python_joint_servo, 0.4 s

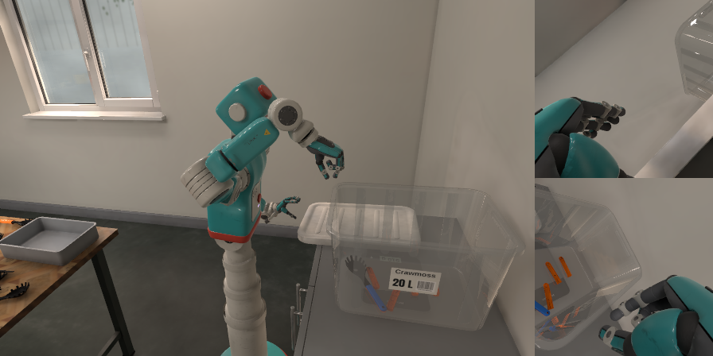R joints -16 116 61 90 111 -83 11, 329 -248 392, 9 2 -100, 96 26 9, 1, tips 10 23 82, 10 39 83, 4 29 49, -6 26 44, -14 26 39. L joints -32 21 15 65 -4 94 31, 158 252 10, 93 -34 -14, -14 5 -99, 63, tips 10 8 81, 14 -69 82, 2 -70 83, -9 -70 80, -18 -67 68. Torso joints 362. Camera 378 -898 681, -25 88 -41, 97 25 -5
right.servo_j([-0.273, 2.031, 1.064, 1.577, 1.940, -1.449, 0.193])
right.gripper.move(0.001)
right.move_thumb(0.010, 0.023, 0.082)
right.move_index(0.010, 0.039, 0.083)
right.move_middle(0.004, 0.029, 0.049)
right.move_ring(-0.006, 0.026, 0.044)
right.move_little(-0.014, 0.026, 0.039)
left.servo_j([-0.566, 0.362, 0.259, 1.134, -0.064, 1.635, 0.544])
left.gripper.move(0.063)
left.move_thumb(0.010, 0.008, 0.081)
left.move_index(0.014, -0.069, 0.082)
left.move_middle(0.002, -0.070, 0.083)
left.move_ring(-0.009, -0.070, 0.080)
left.move_little(-0.018, -0.067, 0.068)
torso.move(0.362)

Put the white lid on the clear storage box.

right.servo_j([-0.275, 2.033, 1.063, 1.575, 1.941, -1.448, 0.192])
right.gripper.move(0.002)
right.move_thumb(0.010, 0.022, 0.082)
right.move_index(0.011, 0.039, 0.083)
left.servo_j([-0.499, 0.371, 0.238, 1.046, -0.064, 1.678, 0.562])
left.move_index(0.014, -0.069, 0.083)
left.move_middle(0.003, -0.069, 0.083)
left.move_ring(-0.008, -0.070, 0.080)
left.move_little(-0.018, -0.068, 0.069)
